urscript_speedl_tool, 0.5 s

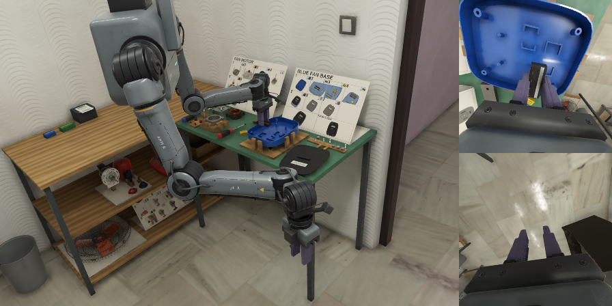R 113 810 773, 0 100 0, 58 0 -82, 32. L 77 821 1661, 0 100 1, -70 1 -71, 27. Base. Camera 933, -6 51 86, 99 11 0

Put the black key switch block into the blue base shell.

speedl(in_tool([0.000, 0.000, 0.000, 0.00, 0.00, 0.00]), a=5) # right
rq_move(168) # right
speedl(in_tool([0.062, 0.048, 0.035, 0.00, 0.00, 0.06]), a=5) # left
rq_move(255) # left
set_base([0.000, 0.000, 0.000])
